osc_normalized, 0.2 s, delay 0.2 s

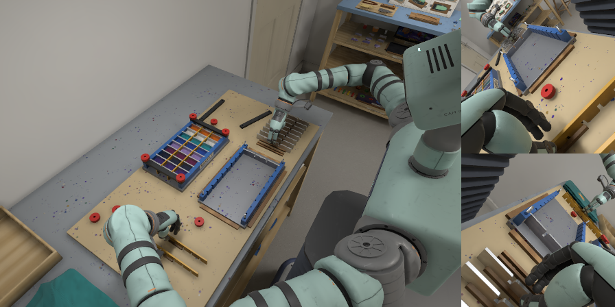R 439 -218 46, 0 0 -100, -1 100 0, 10, tips 13 28 105, 20 51 105, 6 51 106. L 501 288 57, 0 0 -100, 0 100 0, 11, tips 12 -27 105, 20 -51 105, 6 -51 105. Base. Camera 195 530 784, 34 -59 -73, -84 -54 5

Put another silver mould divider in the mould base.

[-0.003, 0.002, -0.003, 0.000, 0.000, 0.000, 0.75, 0.000, 0.000, 0.000, 0.000, 0.000, 0.000, 0.000, 0.000, 0.000, 0.000, 0.000, 0.000, 0.000, 0.000, 0.000, 0.72, 0.000, 0.000, 0.000, 0.000, 0.000, 0.000, 0.000, 0.000, 0.000, 0.000, 0.000, 0.000]
